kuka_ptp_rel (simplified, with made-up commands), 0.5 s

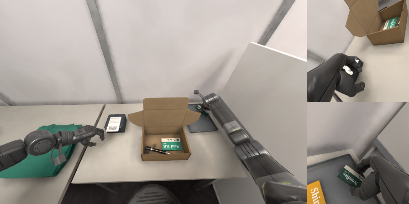R joints 39 35 -26 70 12 -74 69, 597 -433 56, 13 9 -99, 57 -82 0, 36, tips 15 20 124, 24 72 125, 6 69 125, -10 40 60, -21 39 54. L joints 46 85 -71 124 84 -25 -15, 362 268 121, 12 -13 -98, -67 72 -17, 26, tips 15 -26 124, 24 -67 125, 6 -67 125, -10 -40 66, -22 -39 59. Torso joints 346. Base. Camera 80 -6 644, 73 -6 -68, -8 -100 0

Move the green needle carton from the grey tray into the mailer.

R: PTP_REL {A1 -19.31, A2 11.46, A3 8.02, A4 29.61, A5 12.11, A6 -8.22, A7 2.98}
R: GRIP(20.7)
R: SET_thumb({thumb_x 0.6, thumb_y 2.3, thumb_z -0.4})
R: SET_ring({ring_x 0.2, ring_y 0.9, ring_z -2.6})
R: SET_little({little_x -0.2, little_y 0.5, little_z -1.0})
L: PTP_REL {A1 -0.02, A2 -0.07, A3 -0.02, A4 -0.12, A5 0.11, A6 0.01, A7 -0.14}
L: GRIP(26.2)
